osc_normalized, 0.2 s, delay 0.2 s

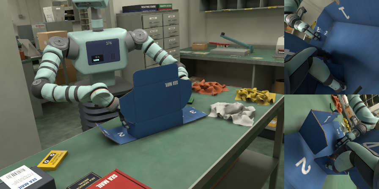R 509 -35 45, 25 9 -96, -12 99 6, 0, tips 12 32 104, 18 41 105, 4 43 104. L 523 144 22, 26 0 -97, 0 100 0, 81, tips 13 6 103, 18 -89 104, 3 -90 105. Base. Camera 1414 -355 510, -87 37 -32, 42 91 -7

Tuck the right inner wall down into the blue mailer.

[0.000, 0.000, 0.000, 0.000, 0.000, 0.000, 0.99, 0.000, 0.000, 0.000, 0.000, -0.006, -0.006, 0.000, 0.000, 0.000, -0.016, 0.032, -0.001, -0.018, 0.016, 0.127, -0.78, 0.000, 0.028, -0.001, 0.000, 0.011, 0.000, 0.000, 0.012, 0.000, 0.000, 0.000, 0.000]
